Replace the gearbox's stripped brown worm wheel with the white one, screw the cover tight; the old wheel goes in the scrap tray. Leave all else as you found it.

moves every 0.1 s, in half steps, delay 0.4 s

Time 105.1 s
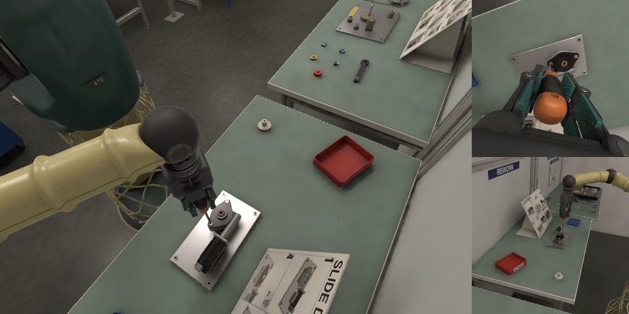C556 R472639313500600500584500554030e361583268

R502504500500482500500
hold
hold
R500502500
R502498502
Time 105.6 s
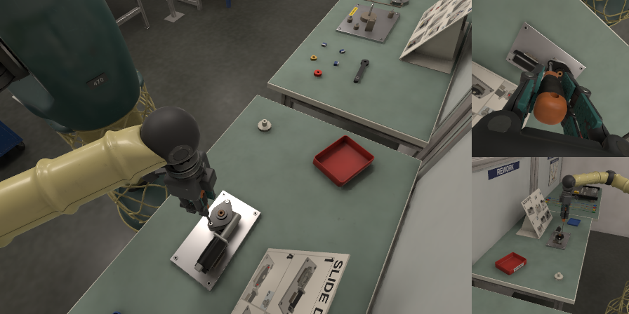C556 R472639313500600500527500596030e361585268

R505484505500504500500
R510466510500510500500
R526456525500516500500
R544458538500522500500e555476520
R564474554500528500500e576484528
R574490564500530500500e586488533
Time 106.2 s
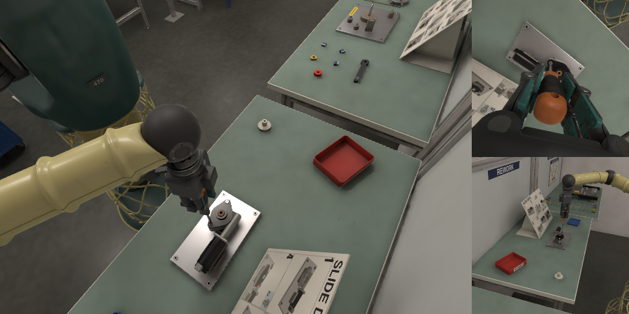C556 R473636314500600500530500595030e362583268

R579496569498530500500e589490538
R579498569498532498500
R579504569500532498500
R574510564500530498500
R564530554500530498500
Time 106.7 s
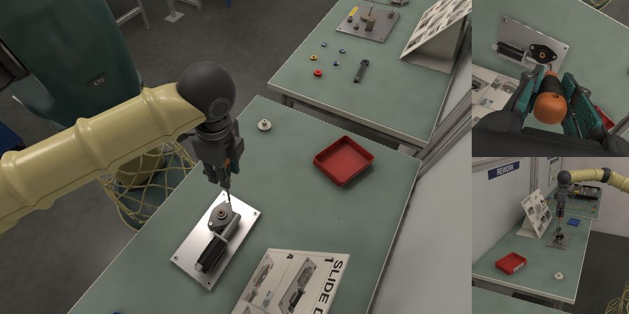C556 R491630329499600500553500585030e383578277

R551552543500530498500
R537572531500530498500
R525584521498528498500e528544513
R516574515500520498500
R508554510500512498500
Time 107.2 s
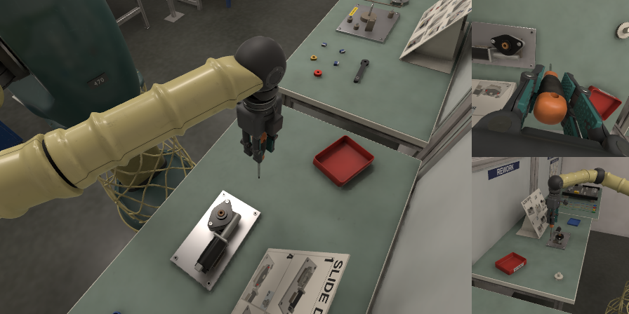C556 R510636345499600500576500565030e404579289

R503530505500506498500
R500514502500502500507
R500506500
hold
R500500502
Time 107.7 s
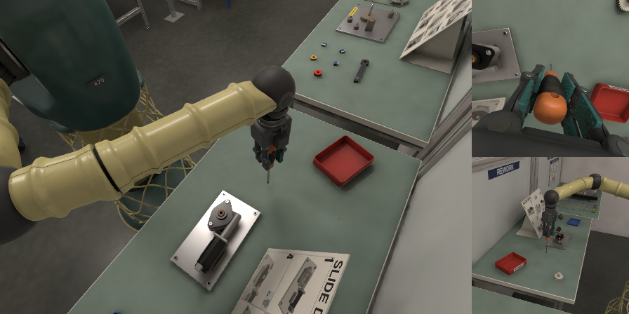C556 R514653349500600500586500551030e409587291

R495500507
R488504520
R482508535
R473516550
R467524559
